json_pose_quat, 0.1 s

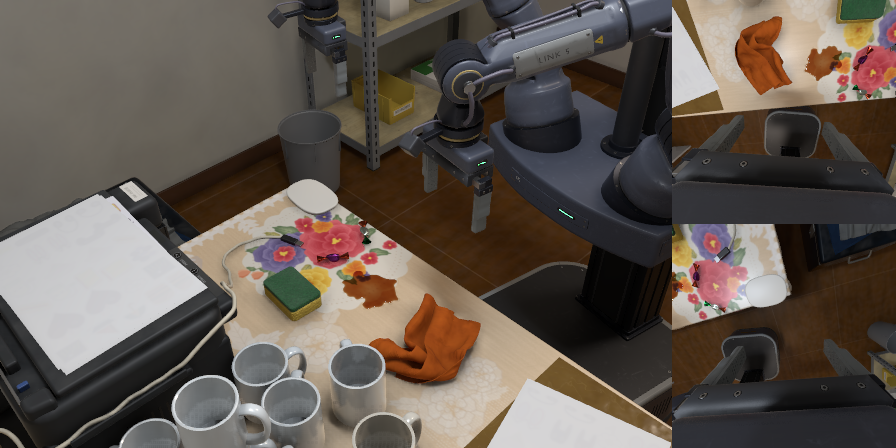R 473 -336 237, 0 0 -100, 0 -100 0, 110. L 497 109 221, 0 0 -100, 0 -100 0, 110. Camera 1045 776 893, -35 -69 -64, -86 50 -6
{"right": {"position": [0.473, -0.336, 0.237], "rotation": [0.002, -1.000, 0.000, -0.001], "gripper": 0.110}, "left": {"position": [0.497, 0.109, 0.221], "rotation": [0.001, -1.000, 0.000, 0.001], "gripper": 0.110}}

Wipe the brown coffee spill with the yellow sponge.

{"right": {"position": [0.495, -0.309, 0.228], "rotation": [0.003, -1.000, -0.008, -0.010]}, "left": {"position": [0.498, 0.115, 0.220], "rotation": [0.000, -1.000, 0.000, 0.000]}}
